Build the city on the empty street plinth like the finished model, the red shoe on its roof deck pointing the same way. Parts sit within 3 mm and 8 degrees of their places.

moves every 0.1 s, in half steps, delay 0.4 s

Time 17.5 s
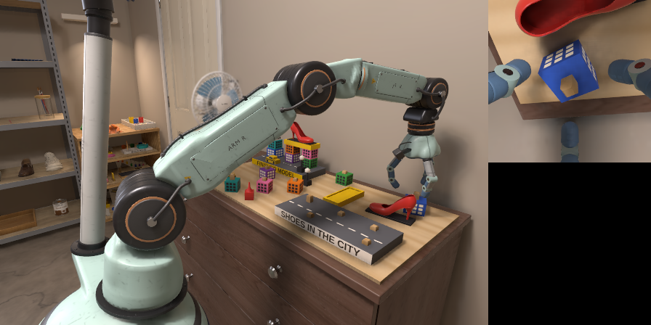C518 R617574439510599504497496600074t500455647i539523646m461523646e531508404

R508530500
R510542500
R508544500500502498500t500506500i495497500m505497500
R504540499t500512500i490494500m510494500
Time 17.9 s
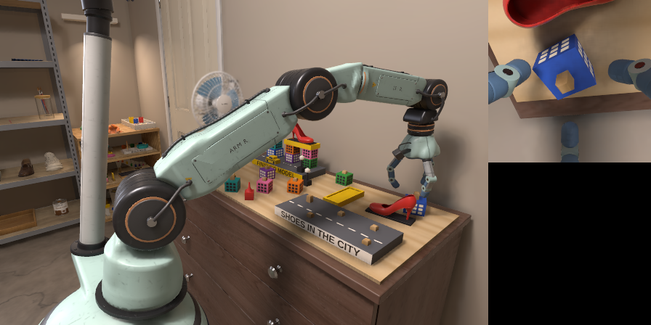C518 R618574440510599504498496600074t500455647i539523646m461523646e532509404

R500528500t500512500i490494500m510494500
R498516500i491494500m509494500
Rt500502499i498499499m503497499
R500502500t500506497i494496497m509492496
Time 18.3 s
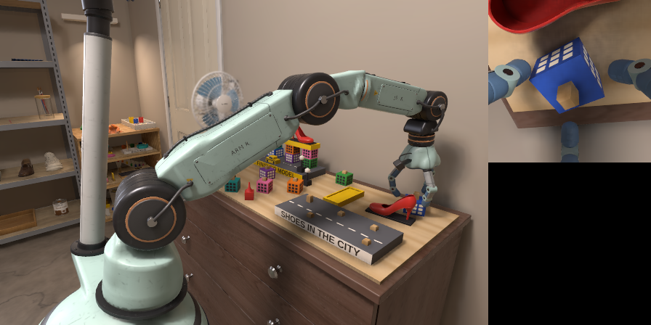C518 R620582440511599504498496600072t500456647i538522646m462522646e533512404

Rt500512496i488493495m516488494
Ri488494496m515489495
Rm514489495
hold
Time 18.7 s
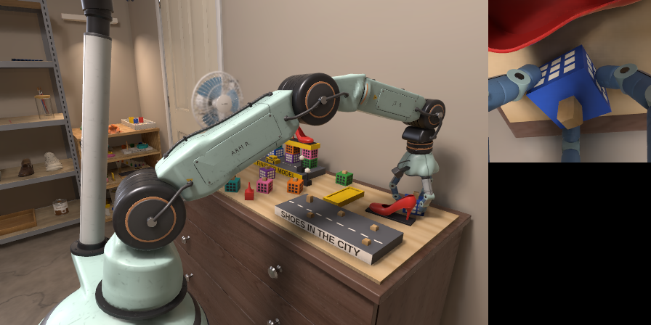C518 R620586440512599505499496600055t500464647i529517647m468520647e533512405

Rm514488495
R500498500
R500488500
R500474500
R496450499502504500500
R486430499502510500500
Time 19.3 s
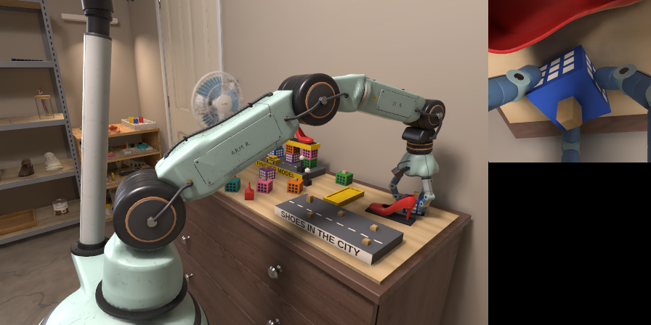C518 R620586440512599504499496600053t500465646i528516645m469520646e533512405

R462430499500514500500
R437440498498516502500i490496497m513487495
R417462496500516500500
R403484494500516500500
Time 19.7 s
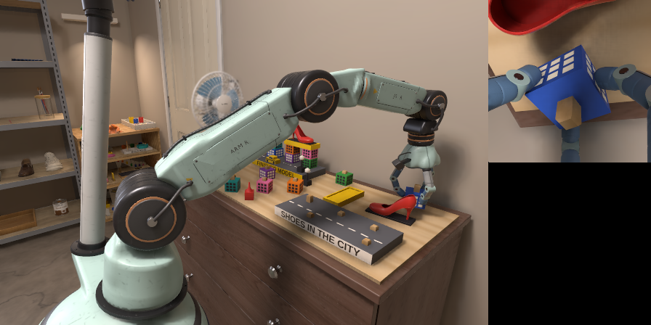C518 R619580440512599505500495600053t500465646i527516645m469519646e532510404

R400496493500516502500
R399498495500514502500
R399498495500514502500
R400498493498514502500
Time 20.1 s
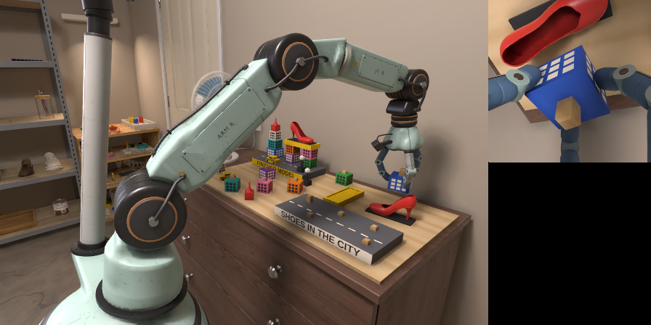C518 R607568439512599504511495599053t500464646i527516645m468519646e521495402

R400498493498514502500
R401498493500514502500
R403500496500514502500
R409500495500512502500
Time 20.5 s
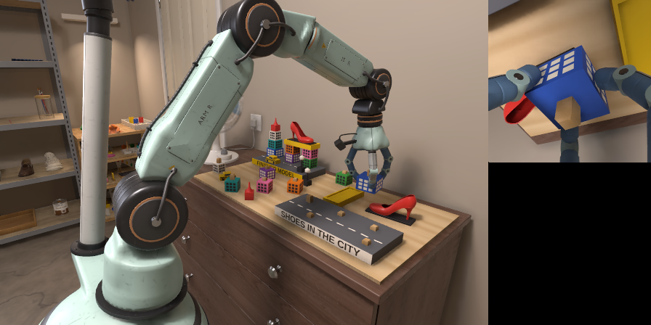C518 R582568438513599502524495597053t500464646i527516645m468518646e504479398

R425498496500510502500
R450498497500508500500
R474500499
hold
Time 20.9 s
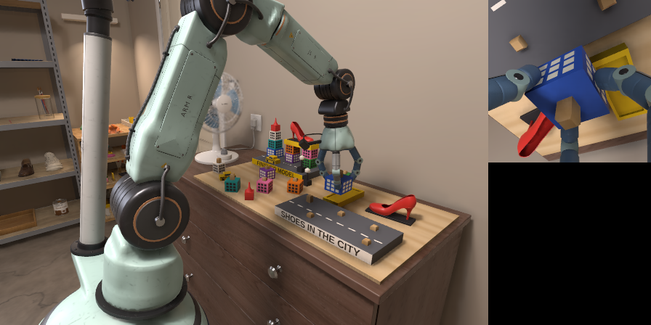C518 R561568436513599500534495594053t500464646i527516645m468518646e489471393

hold
R502500500500500502500
hold
R498500502
